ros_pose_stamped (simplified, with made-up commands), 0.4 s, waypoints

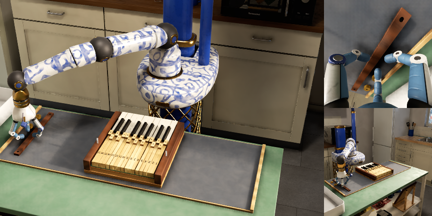R 543 -425 29, -1 0 -100, -1 -100 0, 36, tips 0 -28 132, 21 12 131, -22 12 130. Base. Camera 1909 507 1197, -80 -23 -55, -27 96 1
pose: {position: {x: 0.5425, y: -0.4246, z: 0.0294}, orientation: {x: -1.000, y: 0.003, z: 0.007, w: 0.001}}
gripper: {position: 0.0358}
thumb: {thumb_x: 0.0000, thumb_y: -0.0283, thumb_z: 0.1321}
index: {index_x: 0.0213, index_y: 0.0121, index_z: 0.1307}
middle: {middle_x: -0.0216, middle_y: 0.0124, middle_z: 0.1305}
base: {forward: 0.0000, left: 0.0000, turn_left: 0.000}

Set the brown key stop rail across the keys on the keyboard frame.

pose: {position: {x: 0.5425, y: -0.4246, z: 0.0274}, orientation: {x: -1.000, y: 0.003, z: 0.005, w: 0.000}}
gripper: {position: 0.0413}
thumb: {thumb_x: 0.0000, thumb_y: -0.0292, thumb_z: 0.1324}
index: {index_x: 0.0247, index_y: 0.0141, index_z: 0.1324}
middle: {middle_x: -0.0256, middle_y: 0.0147, middle_z: 0.1321}
base: {forward: 0.0001, left: 0.0000, turn_left: 0.000}
